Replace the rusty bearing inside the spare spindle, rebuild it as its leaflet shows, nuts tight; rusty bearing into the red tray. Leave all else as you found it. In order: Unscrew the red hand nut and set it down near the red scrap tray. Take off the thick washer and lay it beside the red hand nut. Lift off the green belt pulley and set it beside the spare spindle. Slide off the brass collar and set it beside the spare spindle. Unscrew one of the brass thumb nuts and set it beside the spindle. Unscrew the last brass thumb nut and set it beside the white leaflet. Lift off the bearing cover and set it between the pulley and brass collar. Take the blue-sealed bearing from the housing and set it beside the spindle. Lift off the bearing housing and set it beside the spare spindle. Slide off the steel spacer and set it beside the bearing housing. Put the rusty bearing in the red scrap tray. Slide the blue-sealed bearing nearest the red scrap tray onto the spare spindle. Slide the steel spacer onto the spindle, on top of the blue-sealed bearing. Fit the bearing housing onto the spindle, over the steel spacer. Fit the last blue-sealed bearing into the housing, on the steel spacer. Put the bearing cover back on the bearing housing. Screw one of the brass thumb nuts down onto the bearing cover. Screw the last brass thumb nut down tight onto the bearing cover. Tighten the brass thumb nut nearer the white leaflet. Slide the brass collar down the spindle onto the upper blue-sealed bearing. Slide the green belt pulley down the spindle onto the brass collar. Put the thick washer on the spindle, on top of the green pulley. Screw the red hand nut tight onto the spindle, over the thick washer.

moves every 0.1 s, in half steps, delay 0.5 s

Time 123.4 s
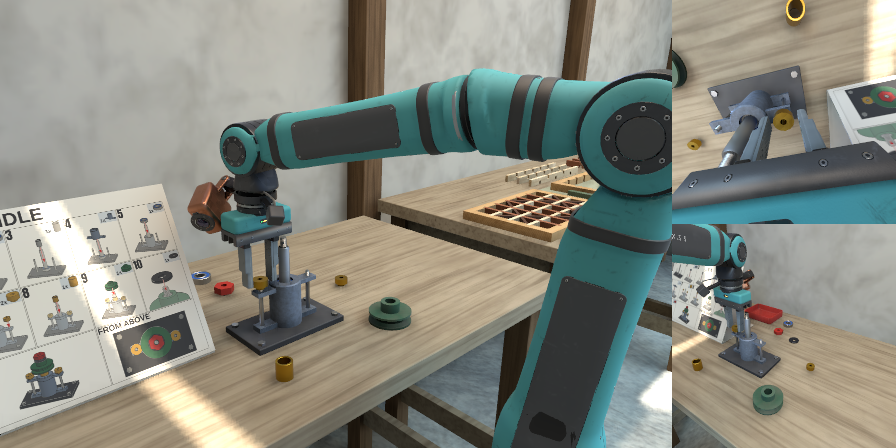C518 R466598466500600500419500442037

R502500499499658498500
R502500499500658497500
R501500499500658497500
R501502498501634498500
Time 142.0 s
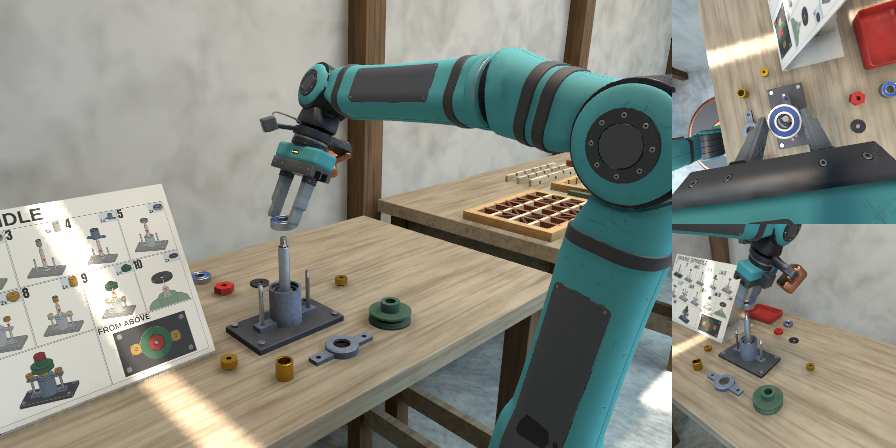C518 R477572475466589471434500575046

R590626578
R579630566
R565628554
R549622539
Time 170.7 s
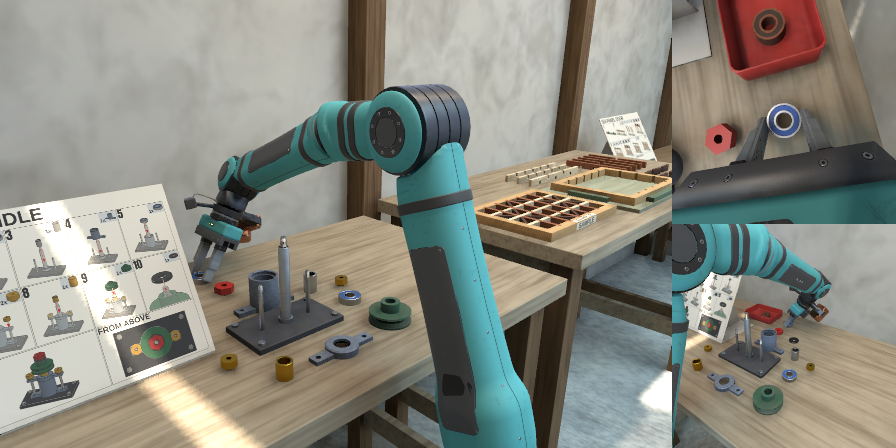C518 R424622526462586467435500576045

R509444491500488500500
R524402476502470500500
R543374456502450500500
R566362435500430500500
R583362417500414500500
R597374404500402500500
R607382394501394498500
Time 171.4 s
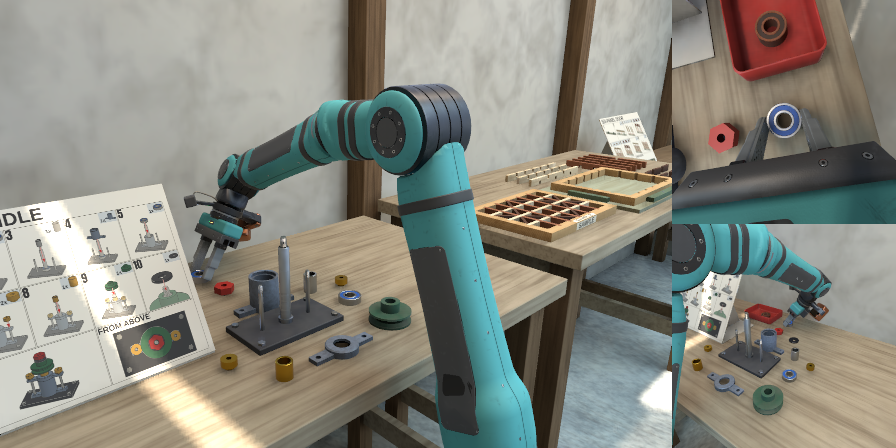C518 R425619526463586466433500575045

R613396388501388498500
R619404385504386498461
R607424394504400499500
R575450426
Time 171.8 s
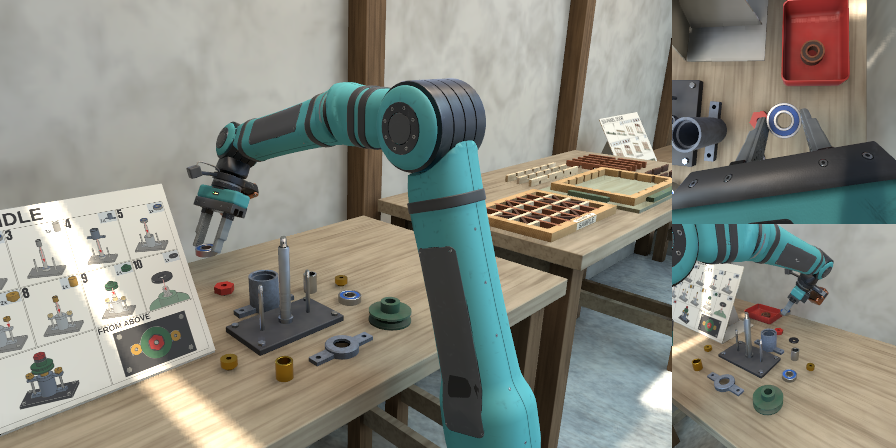C518 R432601518474587458414499552045

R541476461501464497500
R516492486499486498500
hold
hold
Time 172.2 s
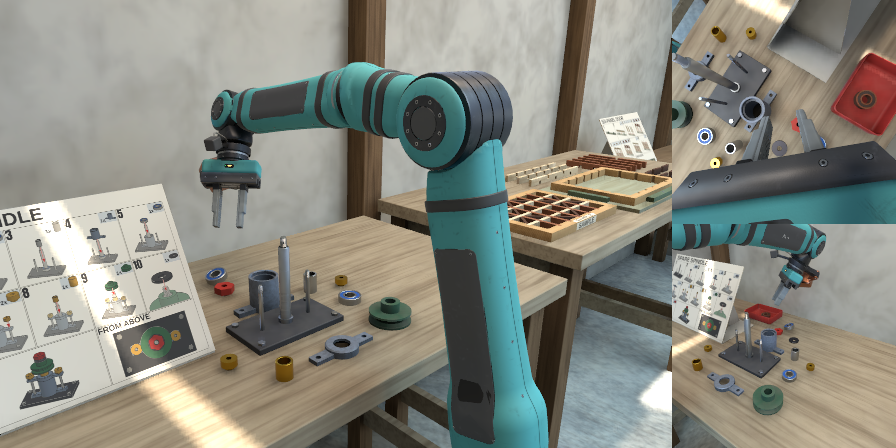C518 R448584502500588452400499498035

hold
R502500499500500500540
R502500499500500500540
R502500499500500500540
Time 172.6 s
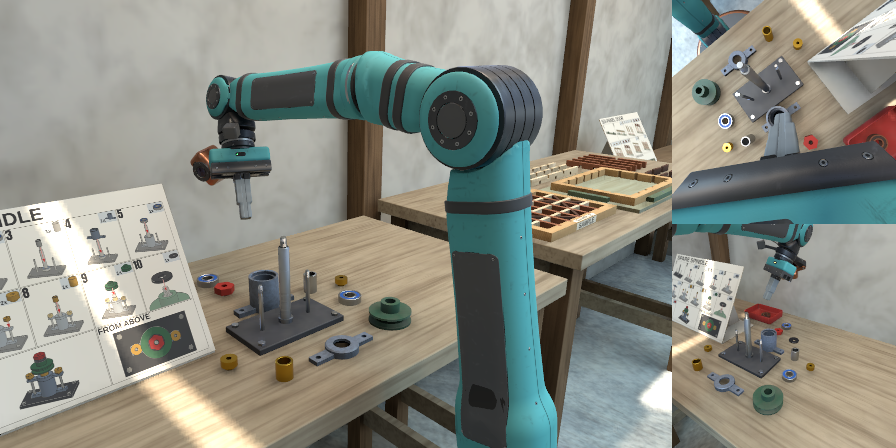C518 R457578493514589456405500470000

R501500498500500500523
hold
hold
hold
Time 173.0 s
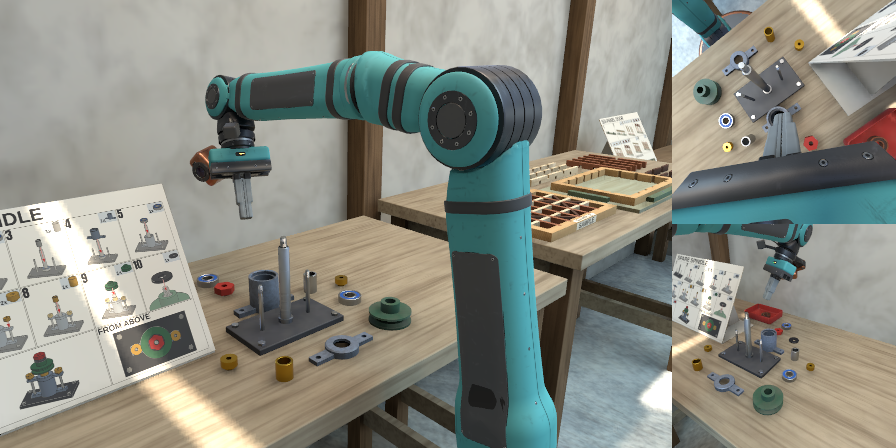C518 R457578493514588456405500469010

R485506515500510500500
R468514532500524500500
R439526562500554500500
R420538583498582501500
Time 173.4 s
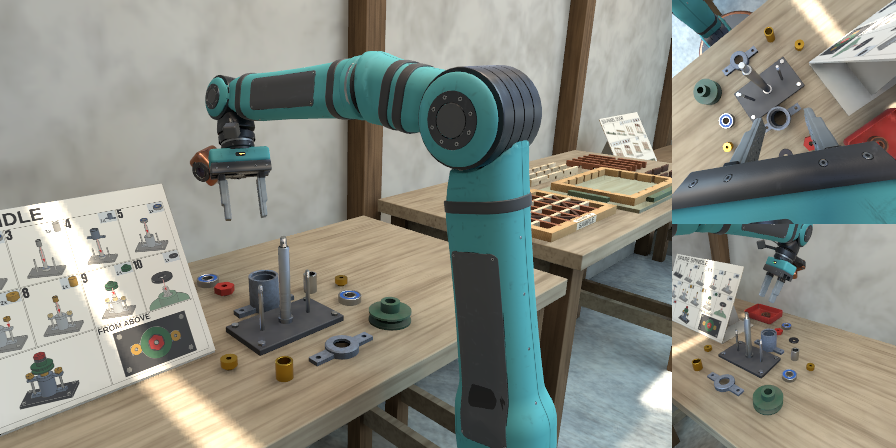C518 R458578493514588455405500469055

R406548595496608501500
R404558598496624502500
R410562590497624502500
R421566580497616503500
R435570565498596503500
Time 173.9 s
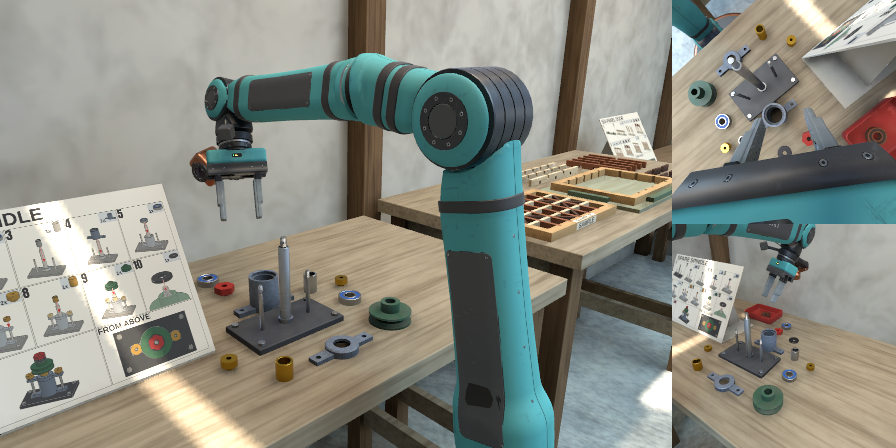C518 R454579497510588454402500479055

R450572551498578504500
R465566535499556502500
R479558520500540502500
R490540511
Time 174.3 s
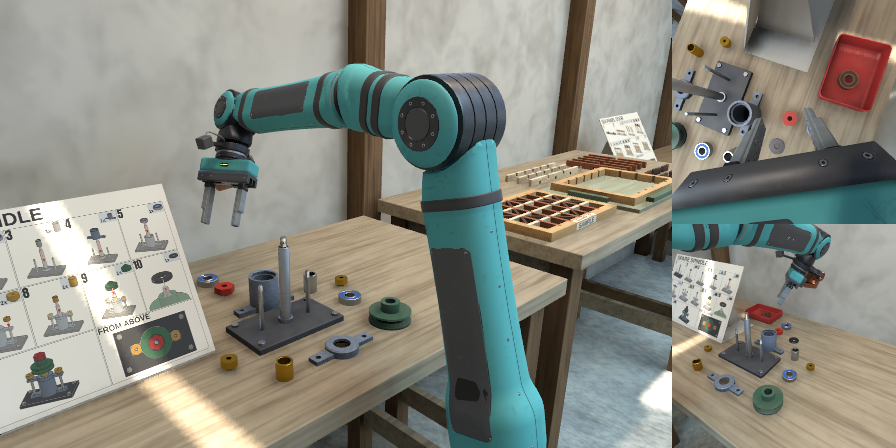C518 R439587511483588455407500536055

hold
hold
hold
hold
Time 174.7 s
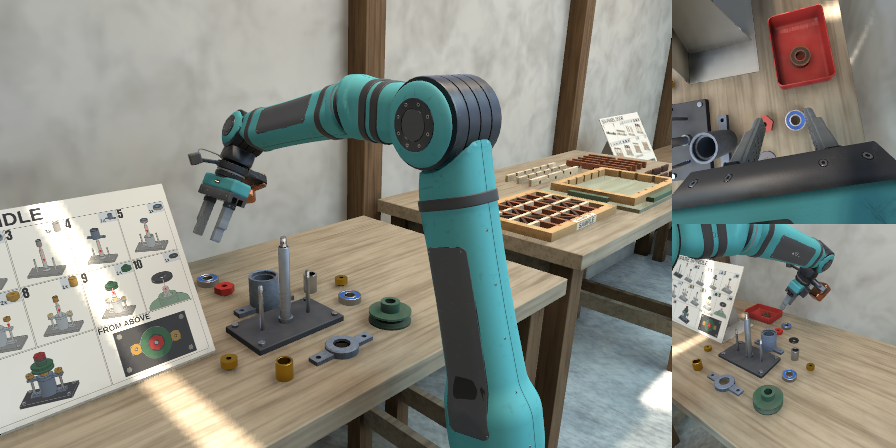C518 R431598520464587466432501573055

hold
hold
hold
hold
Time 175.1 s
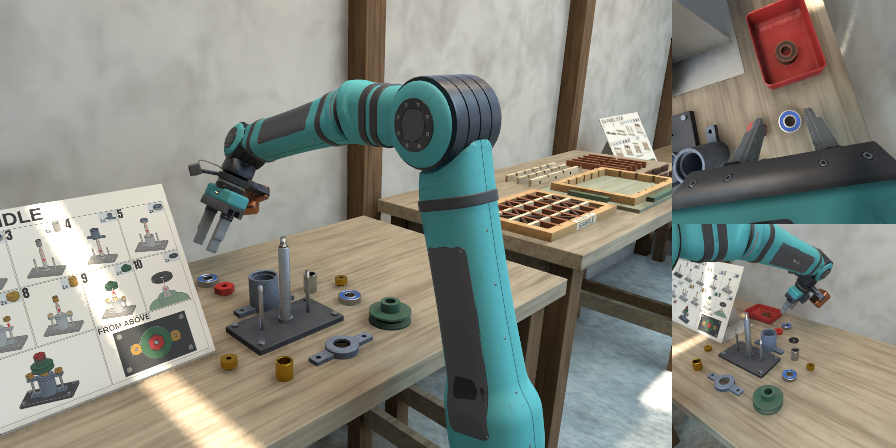C518 R429603522460586469439500579055

R502520500500498500500
R502540500500496500500
R502564502500490500500
R502574502500486500500
R502574502502486500500
R500570500502488500500
R500560500502490500500
R500546498500494500500
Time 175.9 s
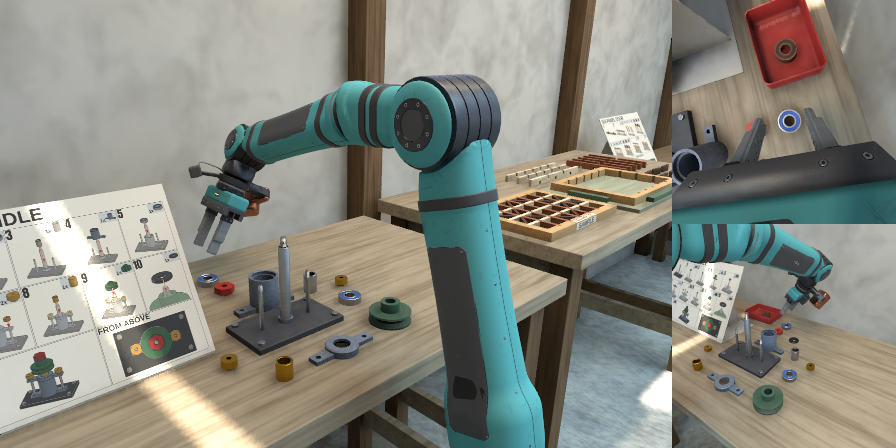C518 R429605522460587469439500579055

R502530498
hold
hold
R502502500500500500460
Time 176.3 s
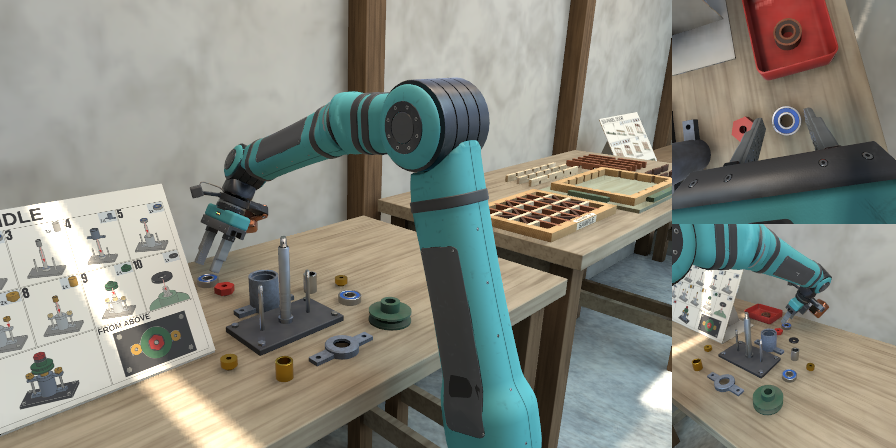C518 R429616522463587467433500575055

R500500500500500500460
R500500500500500500460
R500500498500500500490
R500500498500500500490
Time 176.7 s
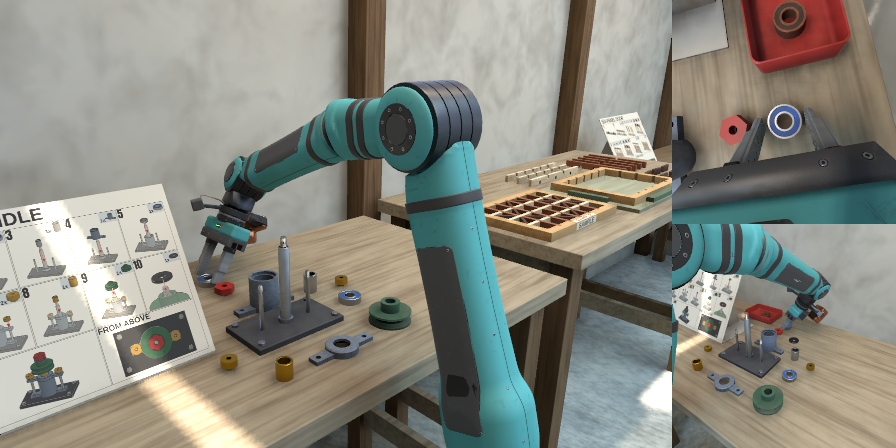C518 R429622522464587466431500573055

R502500498502500500490
hold
hold
R500500498500500500500
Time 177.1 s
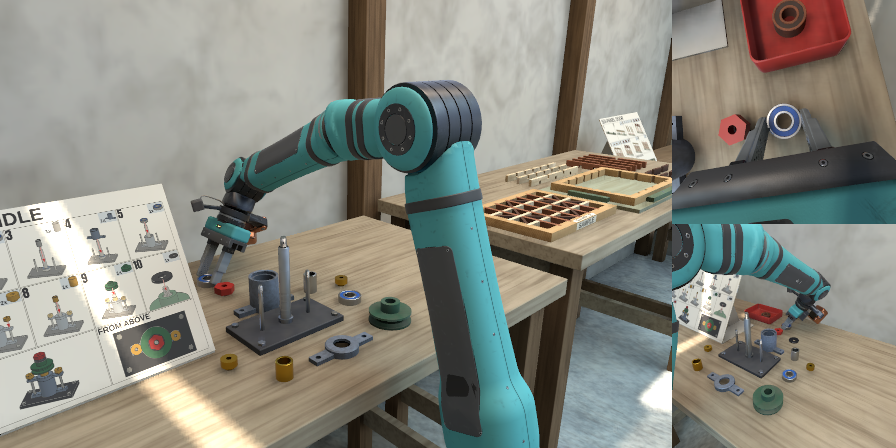C518 R429622522464587466431500573045

hold
hold
hold
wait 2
R502474500
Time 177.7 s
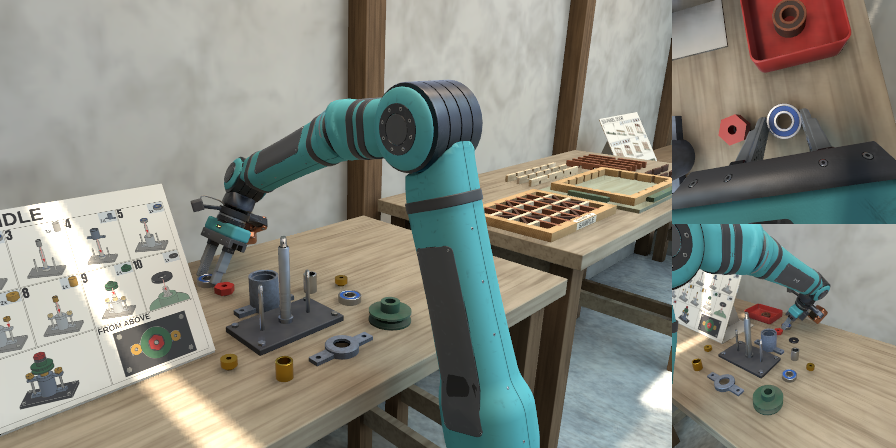C518 R429622522464587466432500573045

R504446499500496500500
R514404488500484500500
R526374473500466500500
R546358451500442500500
R567358430500422500500
R587368412500406500500
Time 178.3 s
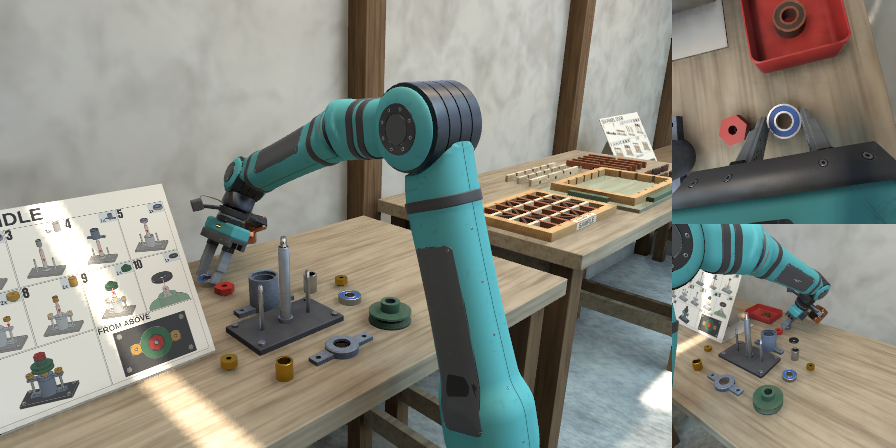C518 R429621522464587466432500573045

R600380399501394498500
R607392390503386499500
R613404384504382498500
R614416385506386500500
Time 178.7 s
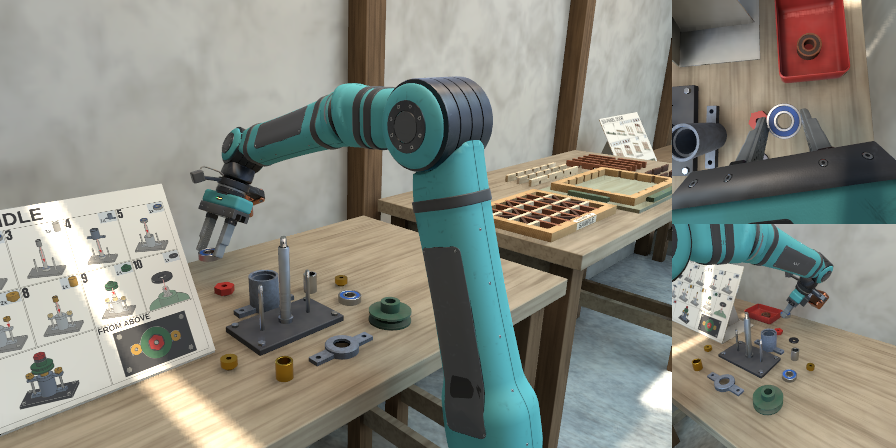C518 R433603518470587460420500559045

R612428385507394500500
R608446393507410501500
R600460400506424500500
R588478413502440502500
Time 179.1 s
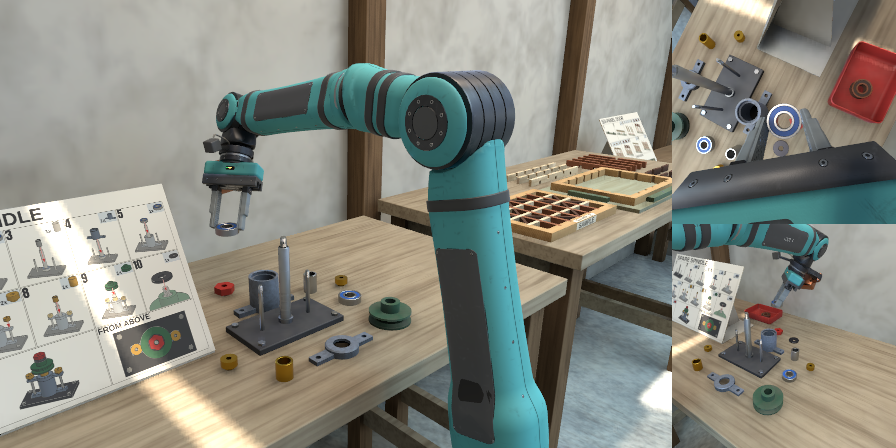C518 R447585504495588453400499510045

R575494424500454500500
R557512443494468496500
R539524459489478491500
R523522476489488491500
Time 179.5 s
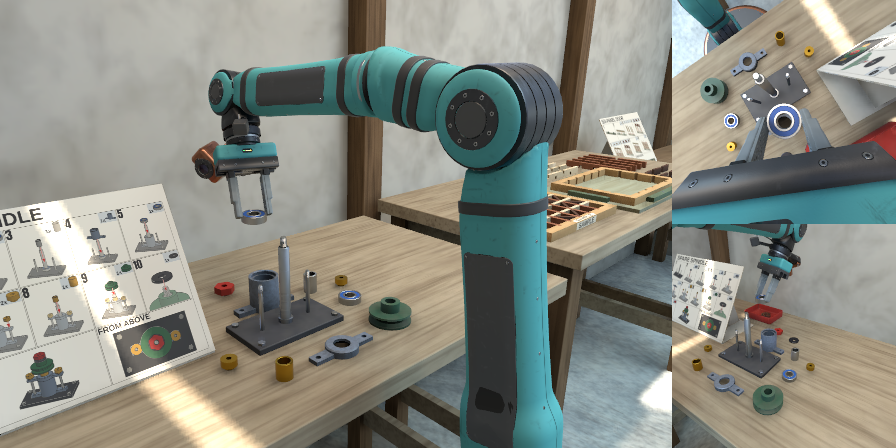C518 R464575487518590460409499457045

R512514487491494493500
hold
hold
hold
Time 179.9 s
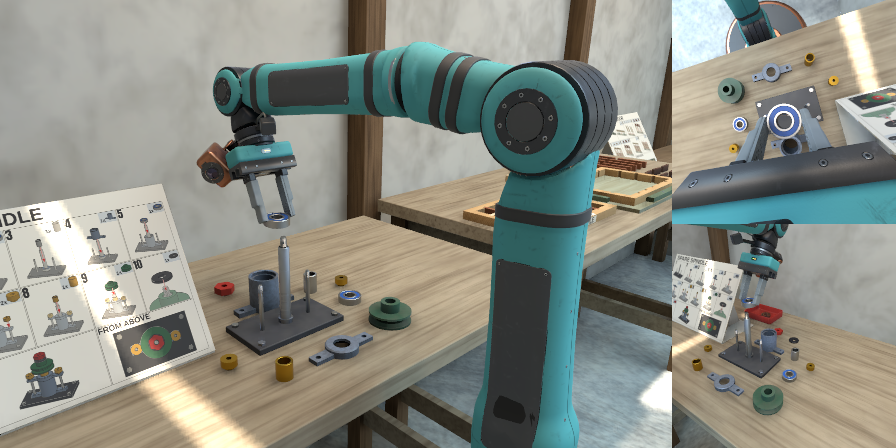C518 R475574476528590465422500437045

hold
hold
hold
hold
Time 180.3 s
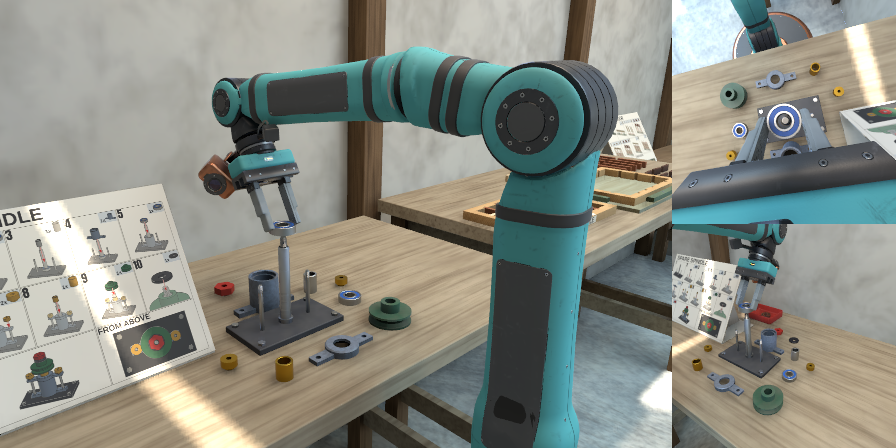C518 R477576474532587462425500434045

R502512498
R502524498
R502536498
R502542500
R500546500
R502554498
R500568498
R502582498
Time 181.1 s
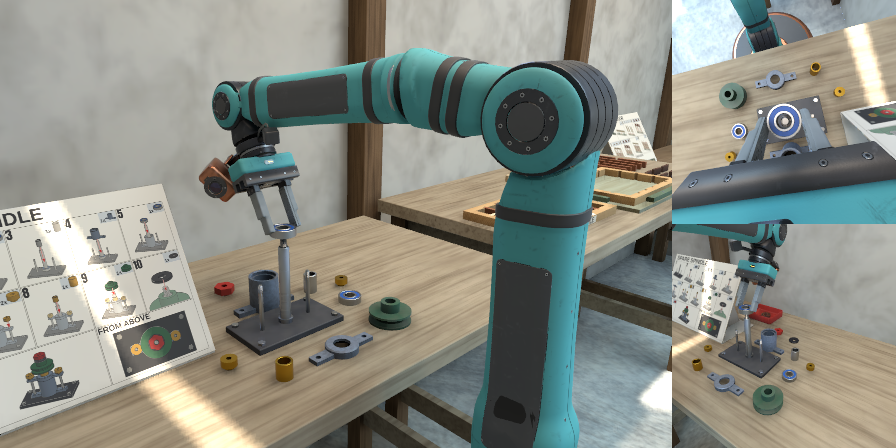C518 R477578474533587462425500434045

R500596498
R502600498
R502600498
R502596498
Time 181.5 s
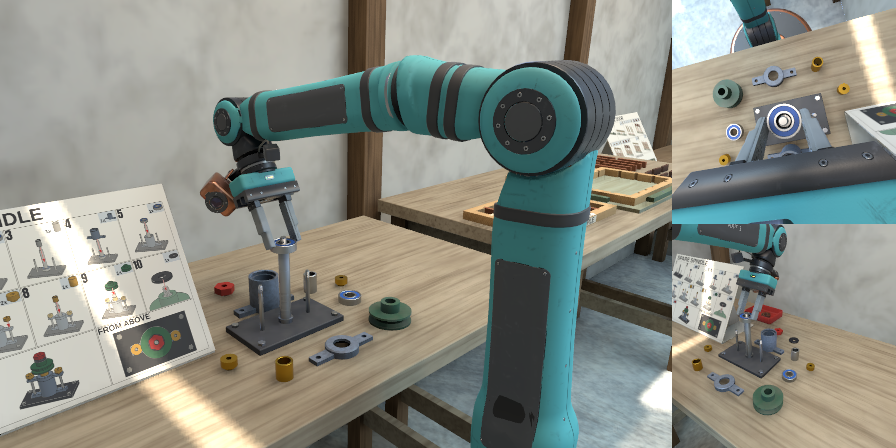C518 R477585474533587462425500434045

R500588500
R500576498
R500562500
R502546498
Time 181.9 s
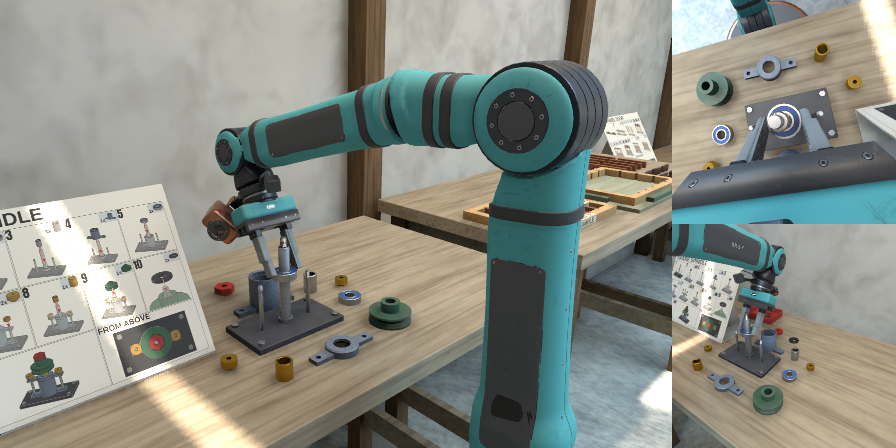C518 R477599474533587462425500434045

R502530498
hold
hold
hold
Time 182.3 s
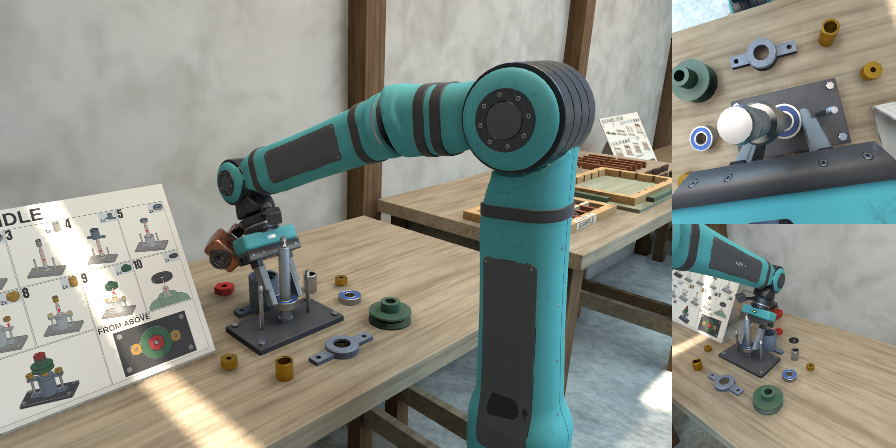C518 R477612474533587462425500434045

R500504498500500500510
hold
hold
hold
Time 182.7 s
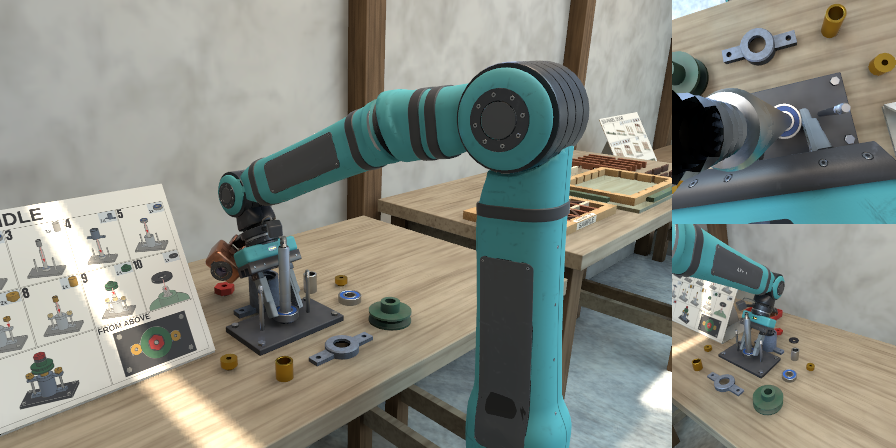C518 R477617474533587462425500434045

hold
hold
R502474500
R502444500
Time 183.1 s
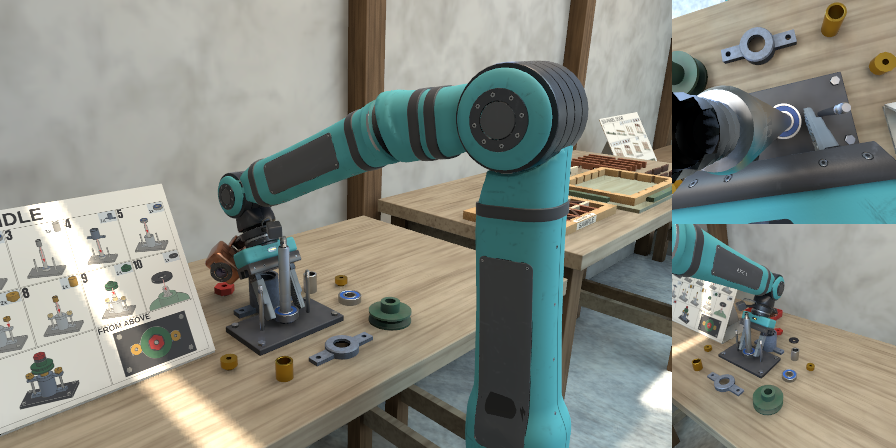C518 R477617474533587462425500434055

R502402500
R502370498
R502348498
R502342498
R502350500504500502500
R503368506506504505500
R509402529508512505500
